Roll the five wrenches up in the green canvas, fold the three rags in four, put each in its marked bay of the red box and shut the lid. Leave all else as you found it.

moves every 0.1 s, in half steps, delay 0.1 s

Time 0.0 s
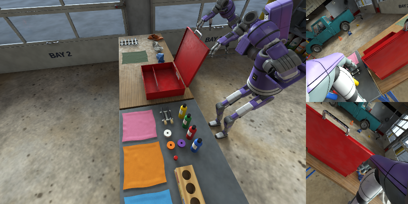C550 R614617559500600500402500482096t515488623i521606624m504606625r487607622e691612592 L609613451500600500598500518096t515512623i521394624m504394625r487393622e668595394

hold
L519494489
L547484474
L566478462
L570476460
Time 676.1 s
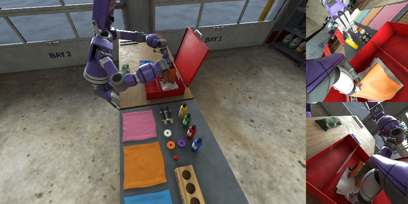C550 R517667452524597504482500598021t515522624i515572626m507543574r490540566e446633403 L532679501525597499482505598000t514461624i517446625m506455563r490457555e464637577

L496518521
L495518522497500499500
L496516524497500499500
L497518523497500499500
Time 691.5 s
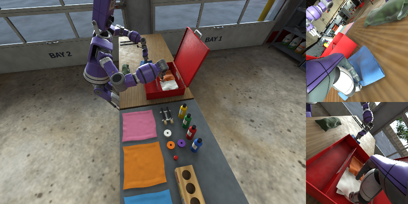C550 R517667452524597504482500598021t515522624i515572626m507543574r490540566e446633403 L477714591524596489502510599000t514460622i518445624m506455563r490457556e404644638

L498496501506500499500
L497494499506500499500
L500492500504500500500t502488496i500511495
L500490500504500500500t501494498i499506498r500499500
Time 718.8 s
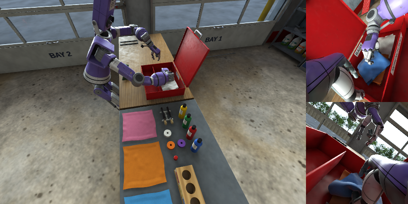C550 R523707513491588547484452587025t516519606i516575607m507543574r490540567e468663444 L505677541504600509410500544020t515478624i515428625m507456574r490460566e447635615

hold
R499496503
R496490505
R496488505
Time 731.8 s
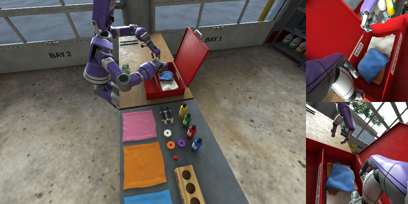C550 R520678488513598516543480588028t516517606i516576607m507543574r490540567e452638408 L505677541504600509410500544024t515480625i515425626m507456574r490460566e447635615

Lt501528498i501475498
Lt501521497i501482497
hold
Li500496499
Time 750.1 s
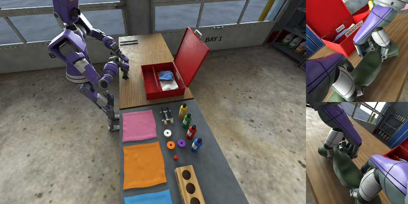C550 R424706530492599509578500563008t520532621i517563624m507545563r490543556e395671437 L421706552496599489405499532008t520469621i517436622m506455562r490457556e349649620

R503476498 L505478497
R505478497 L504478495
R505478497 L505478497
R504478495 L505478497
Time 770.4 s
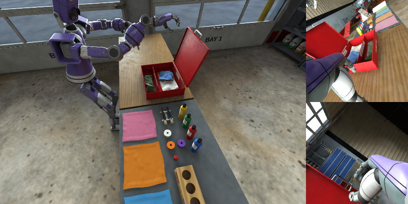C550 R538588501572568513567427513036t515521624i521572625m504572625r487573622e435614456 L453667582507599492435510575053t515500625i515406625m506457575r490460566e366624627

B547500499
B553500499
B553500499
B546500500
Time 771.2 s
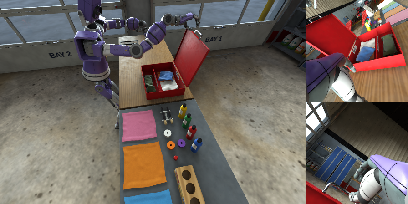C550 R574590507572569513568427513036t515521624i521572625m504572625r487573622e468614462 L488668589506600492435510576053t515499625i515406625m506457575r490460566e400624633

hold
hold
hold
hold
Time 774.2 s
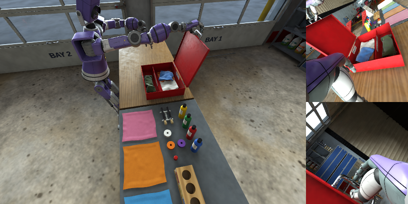C550 R587602512572568513567427513021t515529624i521565625m504566625r488565622e467601481 L487668588507599492435510576053t515500625i515406625m506457575r490460566e400624633

Rt501512497i500494499m500497499
Rt500499500i500500501m500499500
Rt500504499i500497499m500497499r500495500
Rt501512496i500494498m500496499
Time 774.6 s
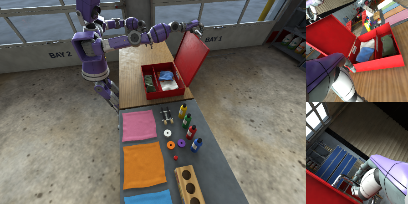C550 R587603512572568513567427513011t516536622i521561624m504563624r488564622e467601481 L487668588507599492435510576053t515500625i515406625m506457575r490460566e400624633

Rt502521492i499488495m500493497r500499500
Rt502518493i500491497m500495498r500498500
Rt501512496i500495499m500498500r500497500
Rt501510496
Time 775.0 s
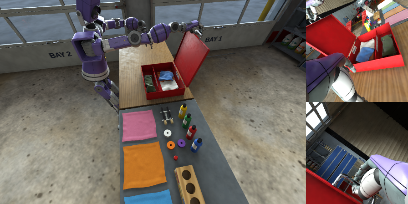C550 R588603512572569513567427513003t516539622i521557623m504558623r488561622e467601481 L487668588507599492435510576053t515499625i515406625m506457575r490460566e400624633

Rt502517493i499492497m500497499
hold
Rt502519492
Rt502521491i500490497m500495499r500498500
Rr500497500
Rt502522491r501495498
Rt503523490i499489496m500495498r501495498
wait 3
Rr500497499
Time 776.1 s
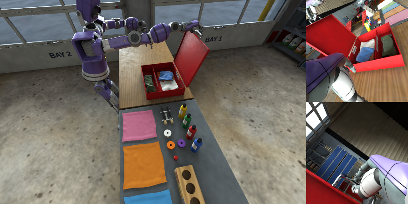C550 R588603512572568513567427513002t515539623i520555624m504556624r487557622e467601481 L487668588507599492435510576053t515499625i515406625m506457575r490460566e400624633

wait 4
R498496501t502523490
hold
hold
R495494499502502499500
R489492497
R485492498
R479490496
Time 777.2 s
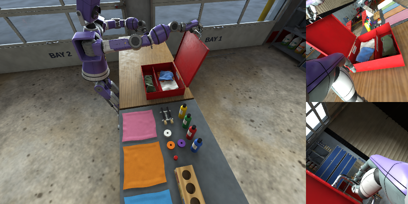C550 R586602512572568513567427512002t515538623i520555624m504556624r487557622e468605478 L487668588506599492435510576053t515500625i515406625m506457575r490460566e400624633

R475488497
R469488495
R465488496t503524489
R461484493
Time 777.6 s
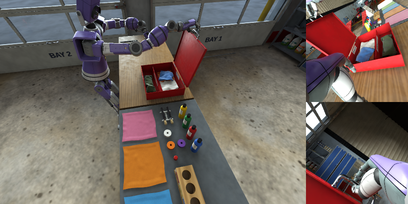C550 R581601511572568513567427512002t515538623i520555624m504556624r487557622e468614471 L487668588507599492435510576053t515500625i515406625m506457575r490460566e399624633

R458484493
R456486494
R456486494e495520468
R455488492e495518468
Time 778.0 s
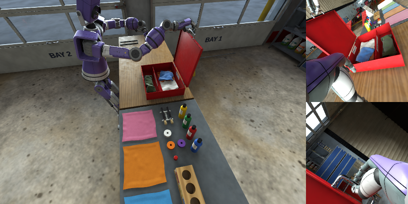C550 R572599509572568513567427512003t515538623i520555624m504556624r487556622e467621464 L487668588507599492435510576053t515500625i515406625m506457575r490460566e399624633

R456488494t502525489i500491496e492518472
R456490494e493518476
R454490493e493518476
R454492493t503526488e491516477
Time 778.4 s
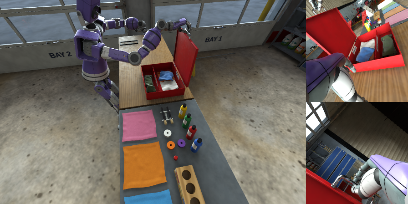C550 R563598508572568513567426512003t515537623i520554624m504555624r488556622e466626457 L487668588506599492435510576053t515500625i515406625m506457575r490460566e399624633

R454492493e491516477
R456494494m501497499e492514479
R457496495t502526488r500499500e492512479
R457496495t502527488
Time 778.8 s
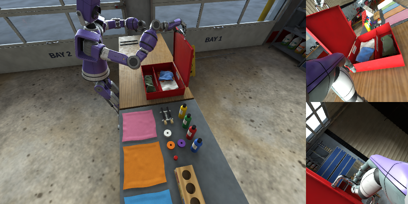C550 R554599506572568513567426512003t515537623i520554623m504555624r488556622e464630452 L487668588506599492435510576053t515500625i515406625m506457575r490460566e400624633

R462496495i500492497
R465496496r500498499
R469496495
R475494497t503527487
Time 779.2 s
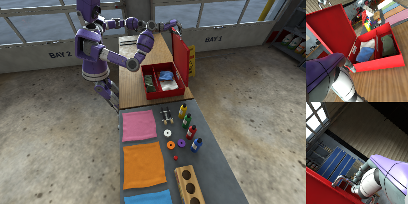C550 R547599505572568513567426512003t515537624i521554624m505555624r487556622e462633449 L487668588506599492435510576053t515500625i515406625m506457575r490460566e400624633

R480494498
R483494499
Rr500499500
hold
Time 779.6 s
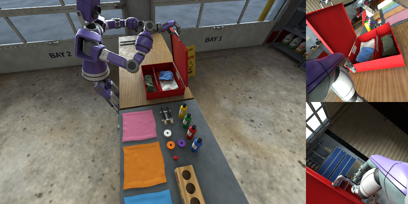C550 R544600504572568513567427512003t515537624i521554624m505555624r487556622e461634447 L487668588506599492435510576053t515500625i515406625m506457575r490460566e400624633

hold
R487494498r500498499
R482496497
R479498496
R479500496t503527487
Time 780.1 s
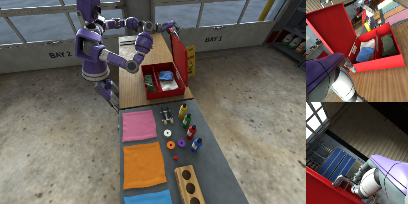C550 R542600504572568513567426512003t515537623i521554624m505555624r487556622e461635446 L487668588506599492435510576053t515500625i515406625m506457575r490460566e400624633

R482500497
R485498498
hold
hold
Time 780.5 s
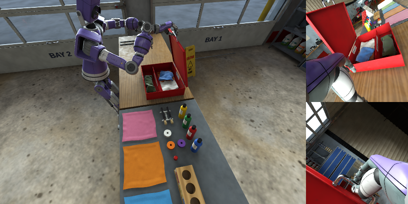C550 R540601504572568513567426512002t515538623i521554624m505555624r487556622e460636445 L487668588506599492435510576053t515500625i515406625m506457575r490460566e400624633

hold
R492498498499500503500
R487500498
R485502498
R486502497m500496498r501497499
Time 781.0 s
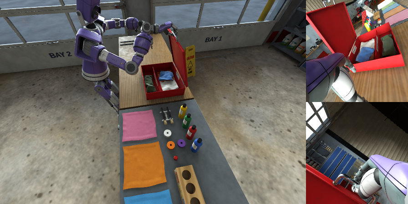C550 R539602504572569513568427512000t516539623i521555624m505555624r487557622e459637445 L487668588506599492435510576053t515500625i515406625m506457575r490460566e400624633

R492500498t502523489
Rt502522490i499491496r501496499
Rt502521490
Ri500490496
R497496499t502522490i500488496m500494498r501495498
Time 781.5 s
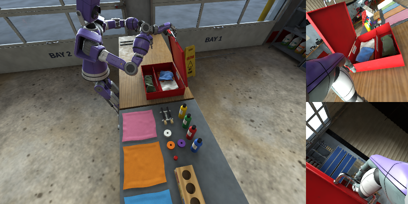C550 R537603503571569513568427512000t516542622i521555624m504555624r487557622e459637444 L487668588506599492435510576053t515500625i515406625m506457575r490460566e400624633

R500496500 B499500500
R503496501i499488495 B497500500
R505496501t503523489i499488495m500495498 B495500500
R508496502 B493500500
R513494502 B491500500
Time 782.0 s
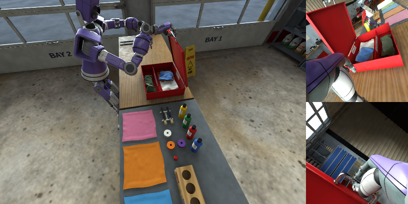C550 R537603503571569513568427512000t516543622i521554624m504553624r488556622e458637444 L485668588506599492435510576053t515499625i515406625m506457575r490460566e398624632

R515494502 B490500500
R518494503 B489500500
R521494504 B487500500
R524494504 B486500500
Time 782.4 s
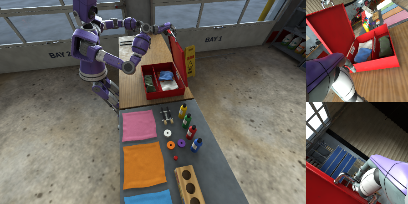C550 R537603503571569513568428512000t516543622i520554624m504553624r488556622e455636445 L481668587506599492435510576053t515500625i515406625m506457575r490460566e394624632

R524494504 B485500500
R525494503 B485500500
R526494505 B484500499
R526494505 B484500499
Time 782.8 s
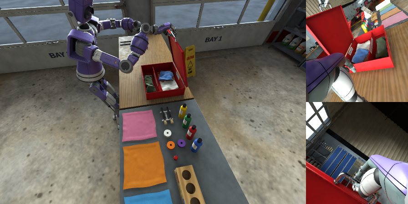C550 R537603503571569513568428512000t516543622i520554624m504553624r488556622e450635447 L475668586506599492435510576053t515500625i515406625m506457575r490460566e388624630

R525494503 B485500500
R524494502e506486506 B485500500
R527494502 B485500500
R524494502 B486500500
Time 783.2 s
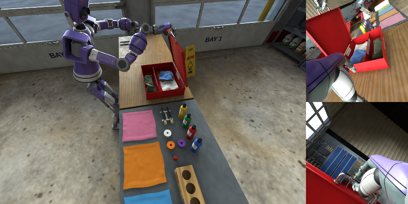C550 R537603503571569513568428512000t516543622i520554624m504553624r488556622e444632449 L468668585506599492435510576053t515499625i515406625m506457575r490460566e381624629

R520494502 B487500500
R520494502 B489500500
R517494501 B490500500
R512494500 B492500500
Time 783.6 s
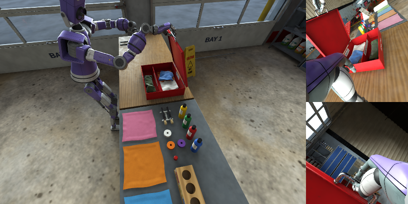C550 R537603503571569513568428512000t516543622i520554624m504553624r488556622e440629451 L462668584507599492435510576053t515500625i515406625m506457575r490460566e375624628

R509494499t502522490i500487495r500497499 B494500500
R507494500 B495500500
R502494499
R499494498
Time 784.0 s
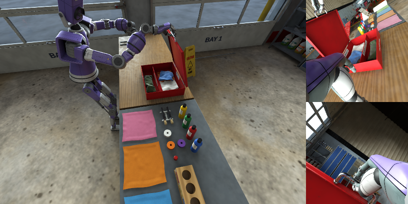C550 R537603503571569513568428512000t516543622i523554625m504553624r488556622e438628452 L460668583507599492435510576053t515500625i515406625m506457575r490460566e373624628

hold
hold
hold
R492496498
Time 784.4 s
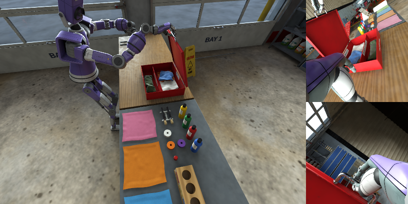C550 R537603503571569513568427512000t516543622i523553624m504552624r488555622e438628452 L460668583506599492435510576053t515500625i515406625m506457575r490460566e372624628

R486498499501500497500
R480500498
R476502496
R471504494
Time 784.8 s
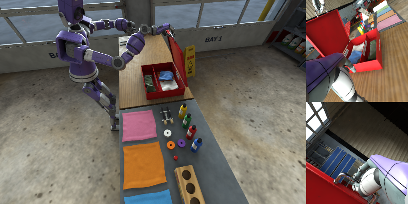C550 R534604503572568513567427512000t516543622i523553625m504552624r488555622e437630451 L460668583506599492435510576053t515500625i515406625m506457575r490460566e372624628

R466506495
R464510494499500498500
R459512494
R458514493t503523489i497486494m501495498r500497499
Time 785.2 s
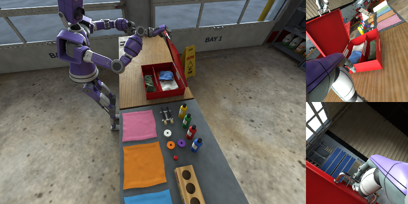C550 R527606501573567513566426512000t516543622i523553625m504552624r488555622e435635447 L460668583506599492435510576053t515500625i515406625m506457575r490460566e372624628

R458514493502500499500
R458516493
R458516493
R458518493499500498500i499485493r501496499
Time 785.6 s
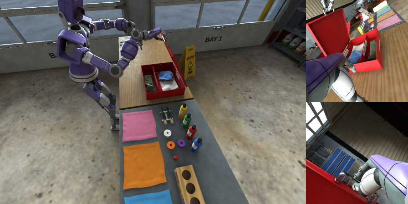C550 R520610500573566513566425511000t516544622i521554625m505552624r487555622e431641442 L460668583506599492435510576053t515500625i515406625m506457575r490460566e372624628

R458518493
R460520492e480520475
R461520493502500499500e478520476
R461522493e478522478
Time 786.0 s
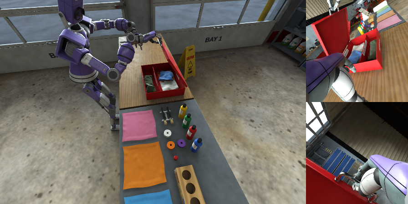C550 R510615498574566513565424512000t516544622i522553624m505551624r488554622e427646437 L460668583506599492435510576053t515499625i515406625m506457575r490460566e372624628

R461522493499500498500e477522481
R461524493e475522482
R464524494e475520482
R464524494502500499500e474522483
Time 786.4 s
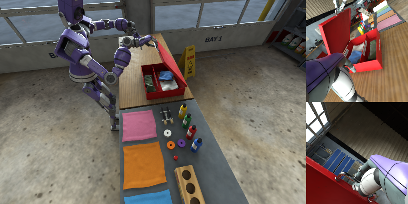C550 R503620497575565513564424512000t516544622i522553624m505551624r488554622e421651433 L460668583506599492435510576053t515500625i515406625m506457575r490460566e372624628

R464526494e473522482
R465526493e473520482
R468524494499500498500e473518486
R472522496e476516487
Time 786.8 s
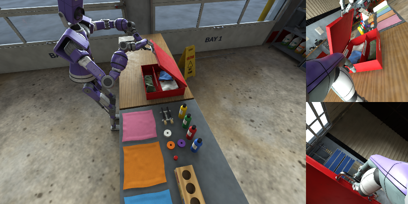C550 R495628496576564514563423511000t516544622i522553624m505551624r488554622e415656429 L460668583506599492435510576053t515500625i515406625m506457575r490460566e372624628

R474520495e478514487
R478518495e480512491
R482514497e483510491
R486510497e487506494
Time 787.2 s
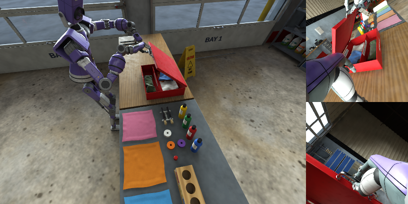C550 R491633495576563514562423512000t516545622i522553624m505551624r488554622e410660427 L460668583506599492435510576053t515500625i515406625m506457575r490460566e372624628

R489506497e490506495
R492502498502502499500e495502496
Re501500497
R497496499500500500500
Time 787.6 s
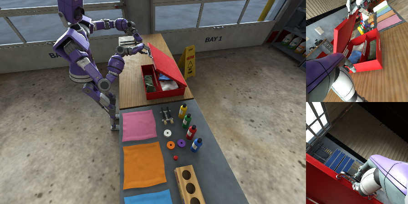C550 R489634495576563514562422511000t516545622i522553624m505551624r488554622e408661426 L460668583506599492435510576053t515500625i515406625m506457575r490460566e372624628

hold
R497496499
R495500499499500498500
R492504498
R487510498
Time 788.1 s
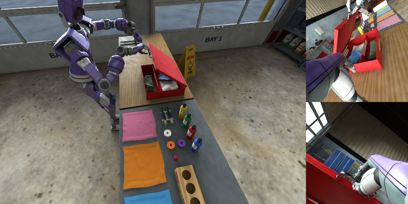C550 R489635495577563514562422511000t516545622i522553624m505551624r488554622e407661426 L460668583506599492435510576053t515500625i515406625m506457575r490460566e372624628

R485514498
R481520495t503521490i498485493m500495498
R478522495499500498500
R476528496501500497500
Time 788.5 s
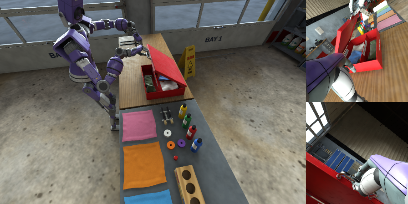C550 R486638494577563514562422511000t516545622i522553624m505550624r488554622e404663424 L460668583506599492435510576053t515500625i515406625m506457575r490460566e372624628

R476530496
R475534494i496484493
R476536496499500498500
R476536496
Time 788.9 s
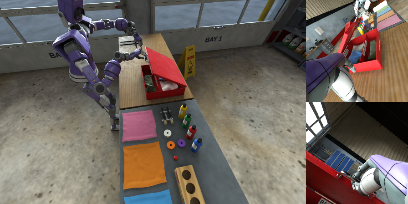C550 R481645493578562514561421511000t517545622i524552624m505550624r488553622e396666422 L460668583506599492435510576053t515500625i515406625m506457575r490460566e372624628

R477536497t502522490i493484492
R477536497501500497500e464510491
R477538497e463508489
R481538495
